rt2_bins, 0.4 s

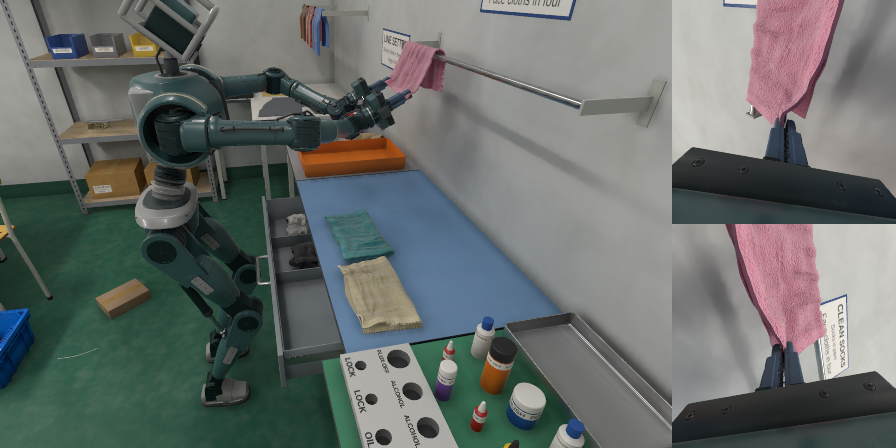R 723 -28 1186, 89 0 46, -46 -1 89, 4. L 721 169 1189, 89 2 46, 46 0 -89, 3. Base. Camera 242 -1219 1472, 18 84 -52, 98 -21 0

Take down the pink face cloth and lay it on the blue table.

0 82 126 141 127 163 127 245 81 127 140 128 162 127 247 128 128 128
